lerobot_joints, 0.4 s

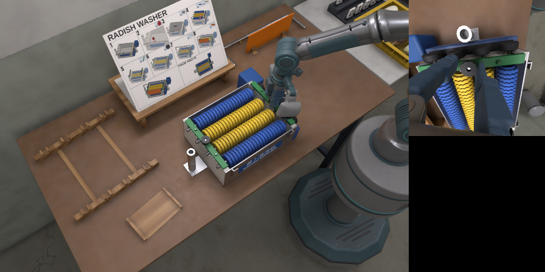R joints -51 14 110 -1 55 -23, 329 366 151, 1 0 -100, -96 27 -1, 39. Torso joints 72. Base. Camera -240 927 1172, 46 -23 -86, -44 -90 0
{"j1.pos": -50.9, "j2.pos": 14.4, "j3.pos": 110.3, "j4.pos": -0.5, "j5.pos": 55.2, "j6.pos": -23.2, "grip.pos": 43, "t1.pos": 71.8, "forward.pos": 0.0, "left.pos": 0.0, "turn_left.pos": 0.0}

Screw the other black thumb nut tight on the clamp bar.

{"j1.pos": -49.4, "j2.pos": 12.9, "j3.pos": 112.4, "j4.pos": -0.5, "j5.pos": 54.2, "j6.pos": -79.8, "grip.pos": 43, "t1.pos": 71.8, "forward.pos": 0.0, "left.pos": 0.0, "turn_left.pos": 0.0}
